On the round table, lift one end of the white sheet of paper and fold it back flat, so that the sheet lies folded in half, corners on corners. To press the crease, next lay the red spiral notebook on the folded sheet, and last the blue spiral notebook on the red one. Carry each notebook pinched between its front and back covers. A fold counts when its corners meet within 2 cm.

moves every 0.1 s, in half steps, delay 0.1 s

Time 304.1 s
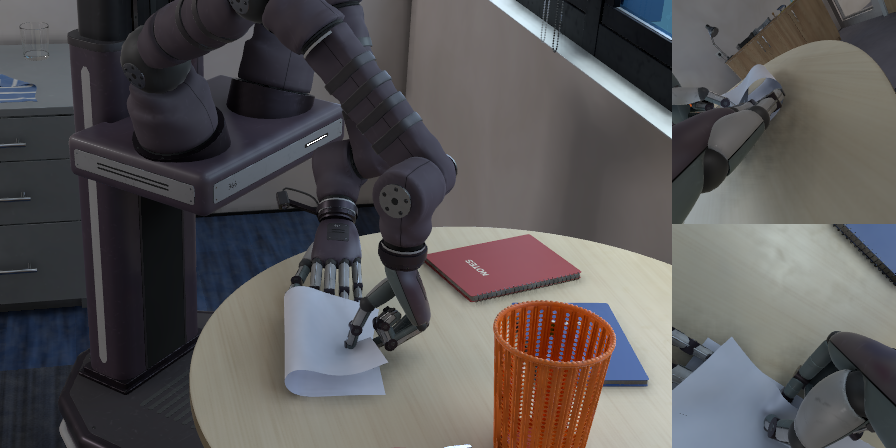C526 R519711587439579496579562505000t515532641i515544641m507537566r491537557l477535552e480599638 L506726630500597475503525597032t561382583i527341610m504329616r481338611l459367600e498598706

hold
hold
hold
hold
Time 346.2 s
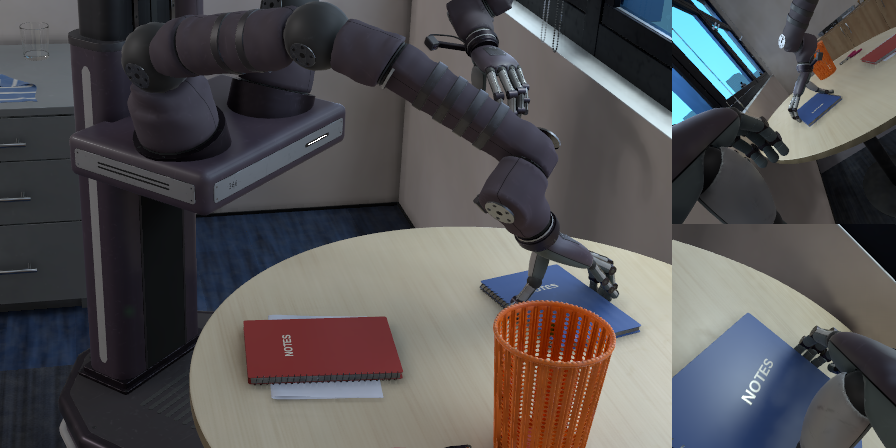C526 R593715627502600500585498553114t514455622i520630626m503630626r488629623l470626608e500617646 L582685741512591460475542587088t515510640i521407641m504407641r488407636l472404621e528568788

R486502589501460501500
R486502591501460501500r500499500
R486502591501460501500
R487504590501460501500e513498526
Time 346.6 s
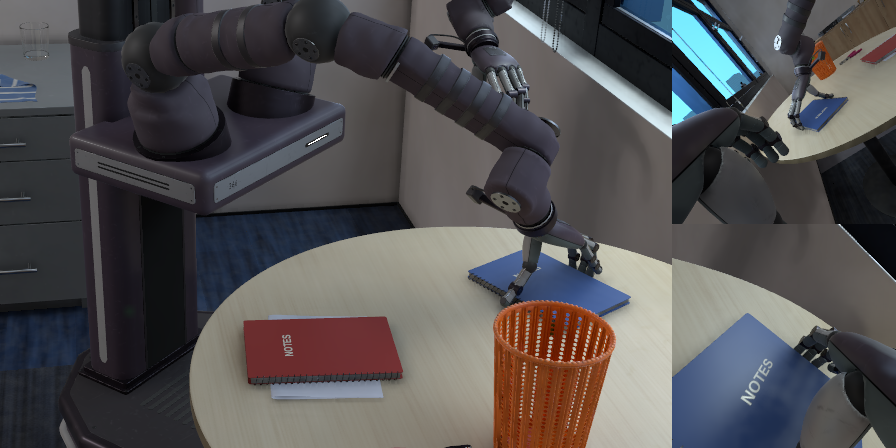C526 R592715639501600500573499569114t515454622i521629626m503629626r487629623l470626608e501616648 L582685741512591460475542587088t515510640i521407641m504407641r488407636l472404621e528568788

R486504589500460500500e516498526
R486504589500460500500e517500528
R484502590501460501500
R484502587501460501500
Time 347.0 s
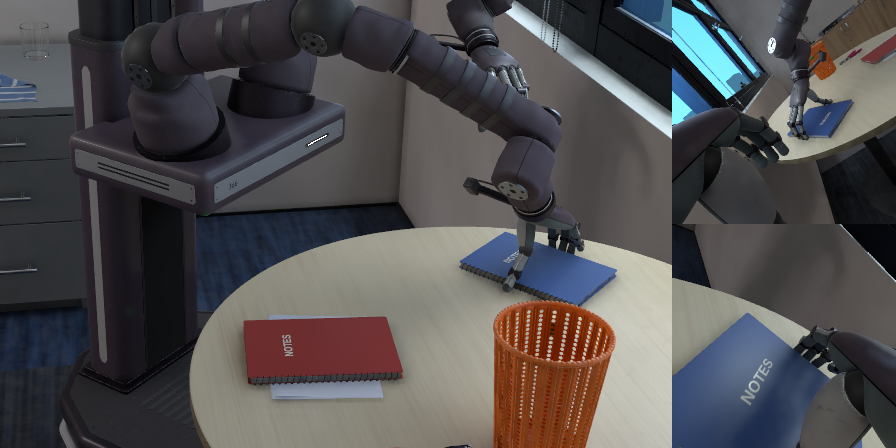C526 R590715654501600501556499583114t515454622i521629626m503629626r487629623l470626608e503614652 L582685741512591460475542587088t515510640i521407641m504407641r488407636l472404621e528568788

R486504589501460501500
R486504586501462501500
R487502584501462501500
R486502583501464501500
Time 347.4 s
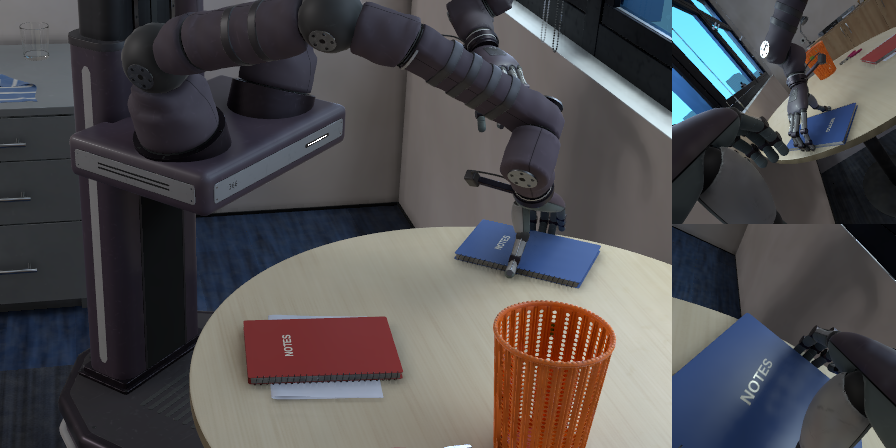C526 R588715670501600501533499594114t515454622i521629626m504629626r487628623l470626608e506614657 L582685741512591460475542587088t515510640i521407641m504407641r488407636l472404621e528568788

R486502577500464500500
R488502573500468500500
R490502552503478500500t499500500m501499501
R494502529503488500500
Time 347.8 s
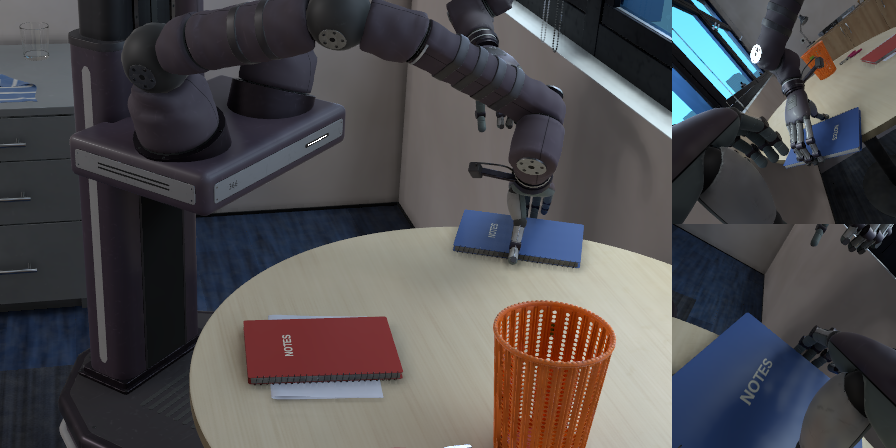C526 R587715682500600501514499599114t515454622i521629626m504629626r487628623l470626608e508615662 L582685741512591460475542587088t515510640i521407641m504407641r488407636l472404621e528568788

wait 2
Rt498501501
hold
Rt499500501i500499501
R497498503t501500500i499500500m500499500
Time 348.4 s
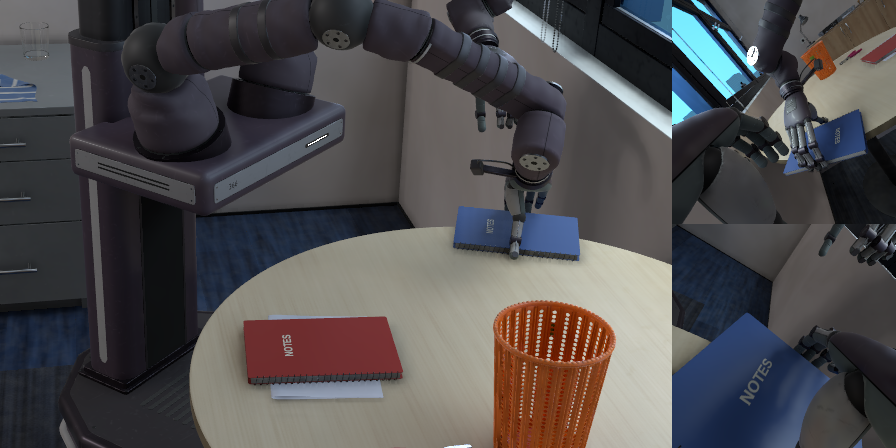C526 R587715684501600501511499599114t515454621i521629626m505629627r487628623l470626608e509615662 L582685741512591460475542587088t515510640i521407641m504407641r488407636l472404621e528568788

R497496503t500498498i500502498m500502498r500502498l500502498
Rt502498498m500503498r500503497l500503498
R497482500t502498498m500503498
R497454500t500499499l500501499 L497498500
R493430493500502500500m500501499r500503498l500503497
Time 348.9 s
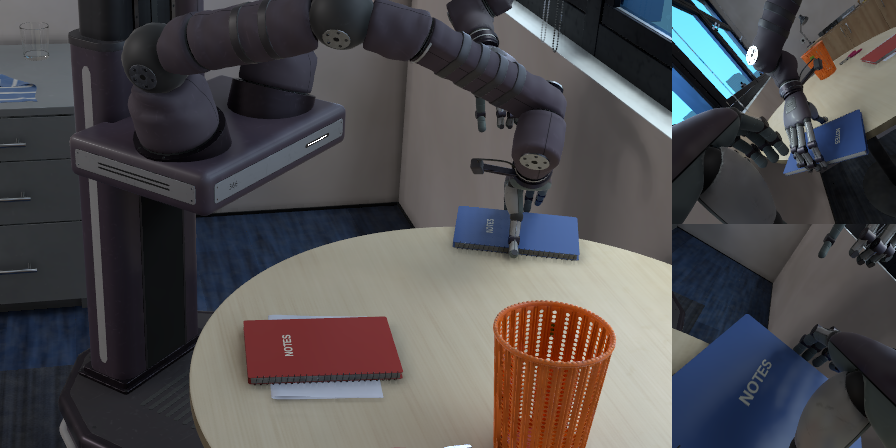C526 R587714684500600502511498599114t517452619i521631624m505632625r487631621l470627606e508613662 L582685742512591460475542587088t515510640i521407641m504407641r488407636l472404621e528568788

R487420485500506500500i500501499m500501499l499506494
R469432466500514497500t499500500i500502499l499505495
R450450442502524496500l499505495
R430468420503534494500m499501500e423426451 L502498485493506498500t500498500i500501500m500501500r500501500l500501500
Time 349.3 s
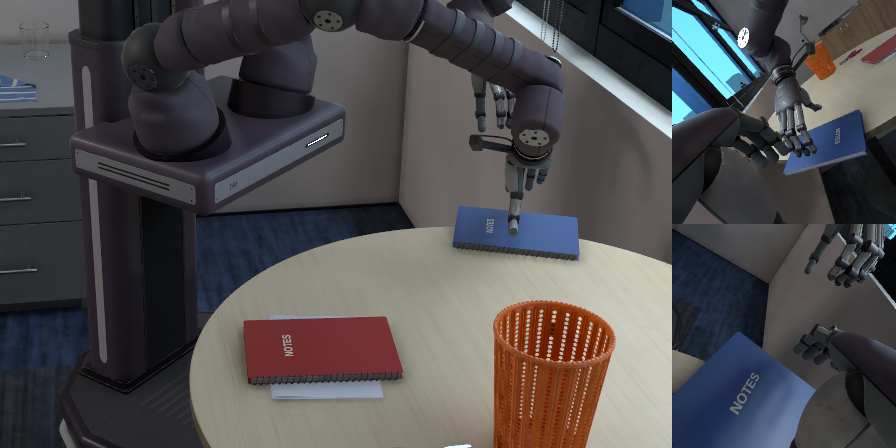C526 R584702681501600502516498599114t515452619i521632624m505633624r487634619l469631603e501603659 L582685742511591460475542587088t515510640i521407641m504407641r488407636l472404621e528568788

R417478405505540493500 L512496460483514499500t501493501i500504500m500502500
R410482398503544492500 L521498437473524497500t500498500i500501500m500501500r500502500l500502500
R407484395503546492500 L526504425468528497500t500491501i500506500m500504500
R406486393502548493500 L526518422468528497500t500501500i500501500m500501500r500502500l500502500
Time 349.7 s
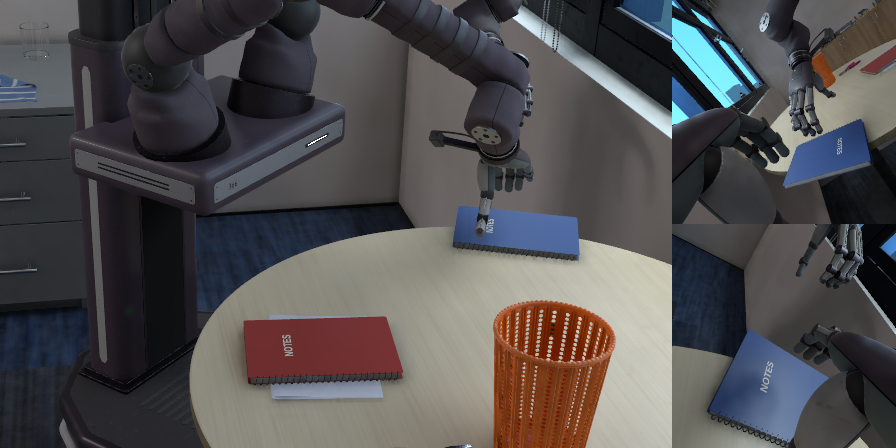C526 R573699668506600503535496594114t515452620i521633624m504634624r487634619l469634600e489594652 L583684736509587452481549585081t515505640i521410641m504408641r488408636l472405621e534571784

R406486393505548493500 L525536423468528497500t500493501i500505500m500503500
R406486393505546493500 L526560422468528497500t500502499i500501500m500501500r500502500l500502500
R407484395503546492500 L526582425468528497500t500495500i500504500m500503500
R407484395502546493500 L526600425468528497500t500505499i500501500m500501500r500503500l500502500e605652446
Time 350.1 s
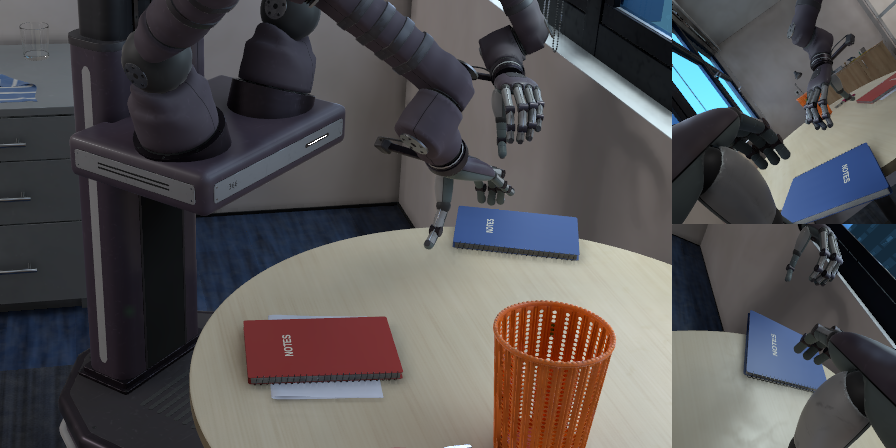C526 R555696648512599502562491578114t515452620i521633624m504634624r487634619l469634600e467584643 L588691720499575434498566575074t515502641i521413641m504411641r488410636l472408621e554590772

R409484396502546493500 L525608426468526497500t500497500i500503500m500503500r500502500e593666451
R407486395502546493500 L519594440473522497500t500502499i500498500m500501500
R407486395503546492500 L510558464
R407484395503546492500 L504522486m500499500
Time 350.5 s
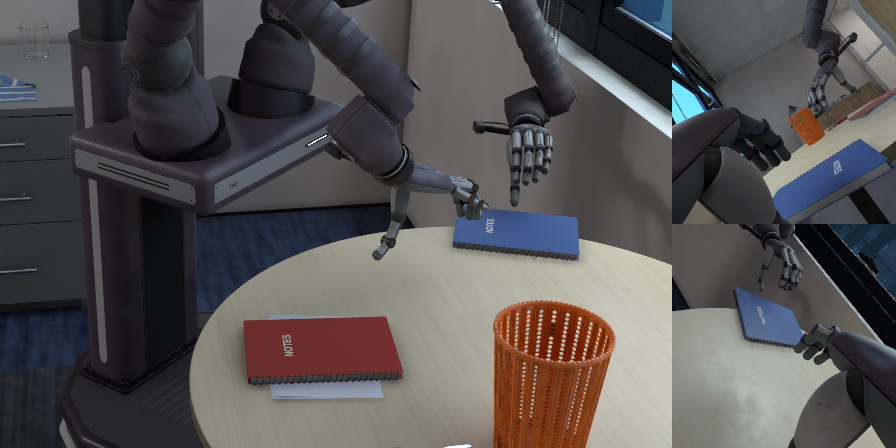C526 R540694630517599499580487559114t515452620i521633624m504634624r487634619l469634600e451579641 L591707708488563423509578562072t515501640i521415641m504413641r488412636l472409621e566614765

R407484395505546493500 L499502496
R407486395505546493500
R409486396503546492500
R409486396502546493500
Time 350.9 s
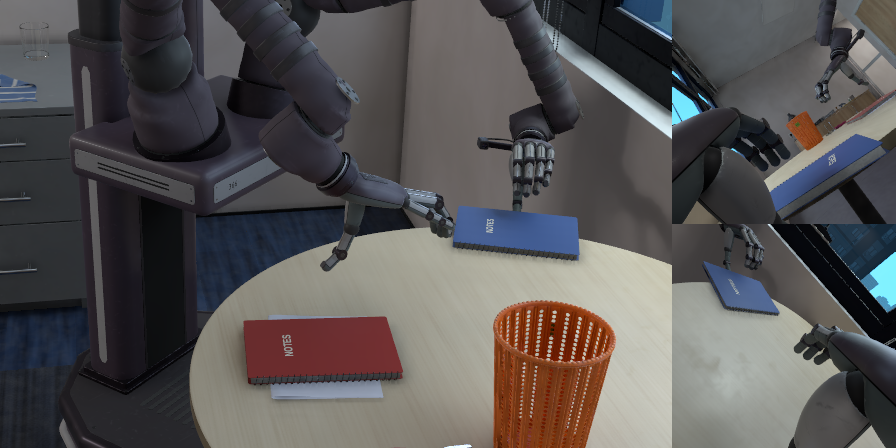C526 R524691613521598497592482535114t515452620i521633624m504634624r487634619l469634600e439577641 L592708706488562422509579561075t515503640i521413641m504413641r488412636l472409621e567615765

R409486396502546493500
R410486395502546493500
R409486396503546492500
R409484396503546492500
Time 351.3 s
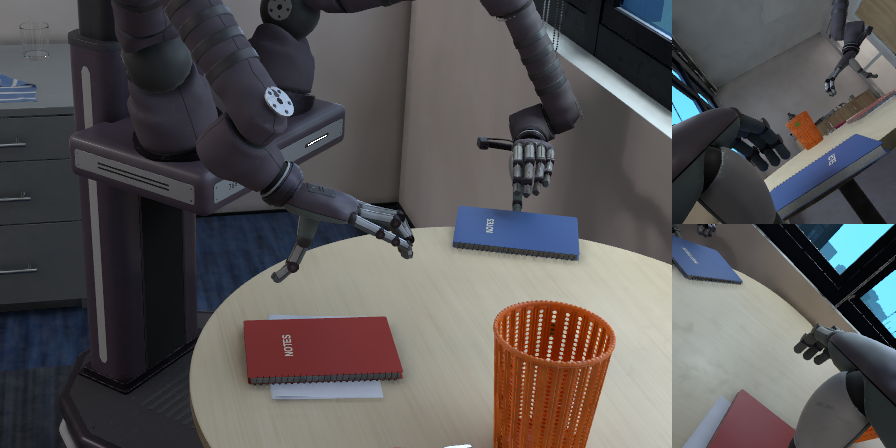C526 R509689595524597492597477508114t515452620i521633624m504634624r487634619l469634600e431576642 L592708706488562422509578561075t515503640i521413641m504413641r488412636l472409621e567615765

R409484396503546492500
R410486398503546492500
R409486396502548493500
R410486398502548493500
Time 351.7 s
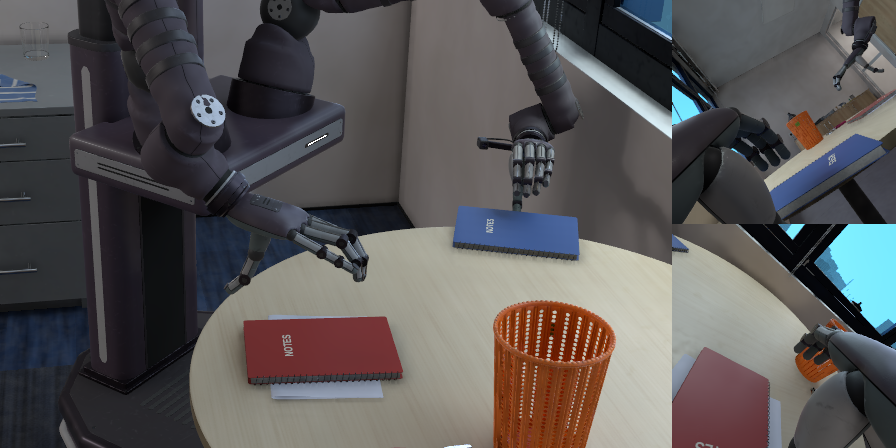C526 R493687577526596488594472482114t515452620i521633624m504634624r487634619l469634600e426577642 L592708706488562422509578561075t515503640i521413641m504413641r488412636l472409621e567615765

R409484396502548493500
R410484398502546490500
R412484397502546490500
R412486397502546493500
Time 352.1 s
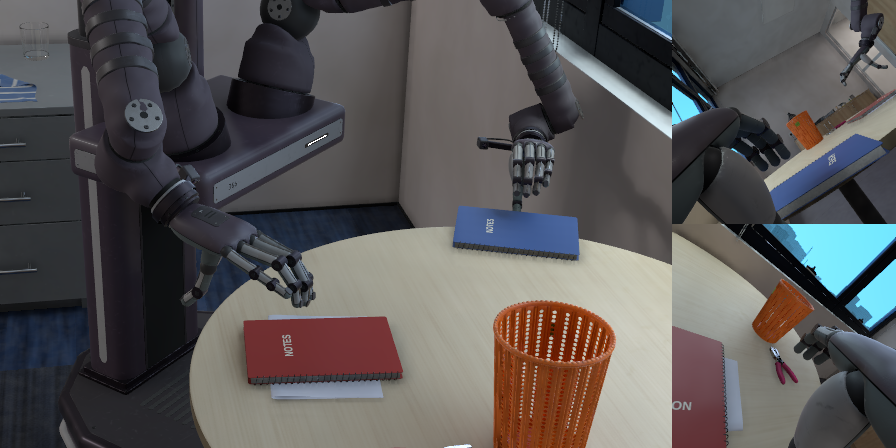C526 R478684559526595482584469456114t515452620i521633624m504634624r487634619l469634600e422578640 L592708706488562423509578561075t515503640i521413641m504413641r488412636l472409621e567615765

R412486397502546493500
R426486416500538494500
R453490448500524494500
hold
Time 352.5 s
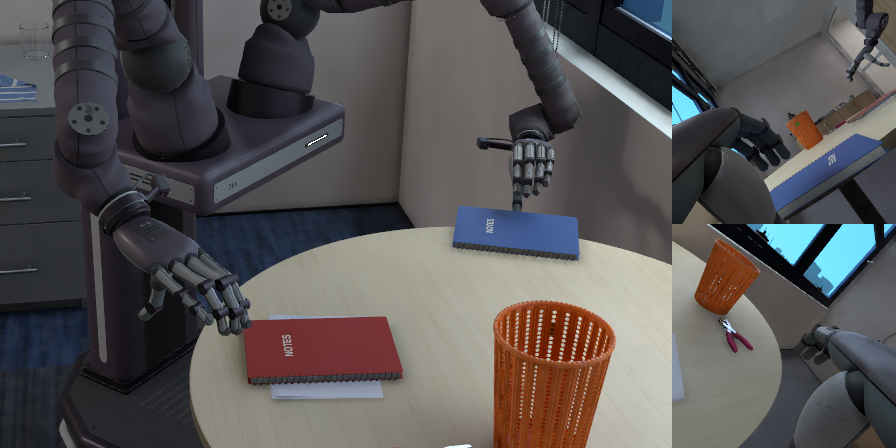C526 R465683544525594477571467438114t515452620i521633624m504634624r487634619l469634600e421581638 L592708706488562423509578561075t515503640i521413641m504413641r488412636l472409621e567615765

hold
hold
R498498504499500501500
hold
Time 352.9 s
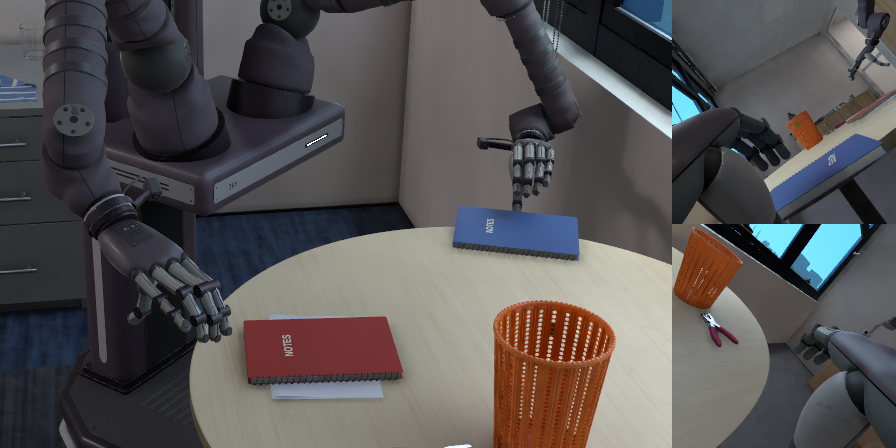C526 R462682542525594476567466434114t515452620i521633624m504634624r487634619l469634600e421581637 L592708706488562423509578561075t515503640i521413641m504413641r488412636l472409621e567615765

hold
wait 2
L501500504
R501498504
hold
